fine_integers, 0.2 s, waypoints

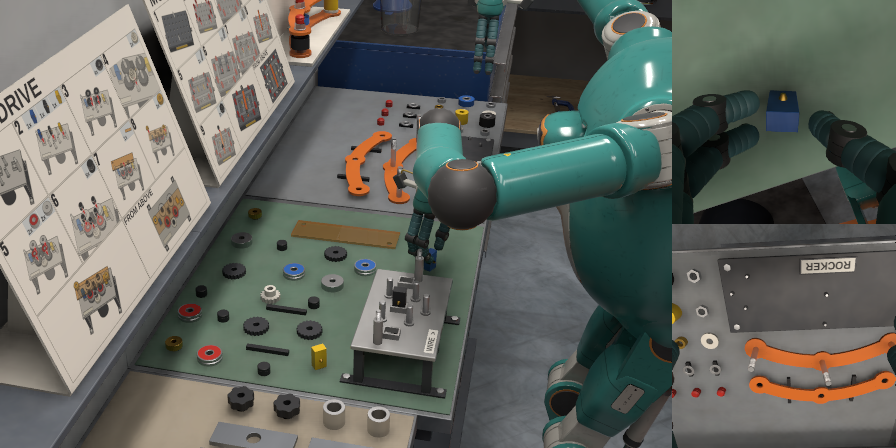R 321 -296 253, 0 0 -100, -1 100 0, 126, tips 0 -75 146, 12 74 147, -12 74 147. L 361 149 44, 0 0 -100, -45 -89 0, 30, tips 0 24 145, 12 -23 147, -12 -23 146. Base. Camera 216 1522 919, 20 -83 -52, -97 -23 0
32101,-29556,25322,-128,31386,-12,12610,0,-7489,14558,1151,7364,14674,-1151,7364,14674,36097,14865,4410,30561,-7214,-6,2985,0,2401,14541,1151,-2282,14661,-1151,-2306,14648,0,0,0

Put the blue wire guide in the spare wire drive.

32092,-29557,25334,-129,31383,-11,12610,0,-7487,14559,1152,7360,14675,-1152,7360,14675,36102,14925,4080,30564,-7211,16,3005,0,2413,14538,1151,-2295,14656,-1151,-2319,14642,2,27,1
